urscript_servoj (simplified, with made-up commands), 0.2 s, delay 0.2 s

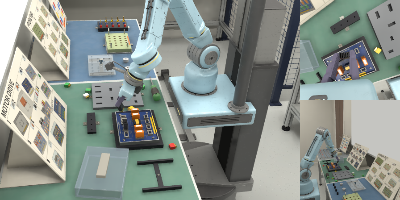R joints -18 28 38 112 -75 60 -88, 455 307 116, 45 -13 -89, -28 -96 0, 27. Torso joints 420. Base. Camera 562 1447 852, -16 -82 -54, -99 16 4
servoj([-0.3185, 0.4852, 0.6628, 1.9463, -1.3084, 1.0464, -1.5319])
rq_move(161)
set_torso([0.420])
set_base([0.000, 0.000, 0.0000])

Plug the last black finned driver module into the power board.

servoj([-0.6791, 0.5428, 0.4744, 2.0296, -1.9210, 1.1645, -1.1227])
rq_move(255)
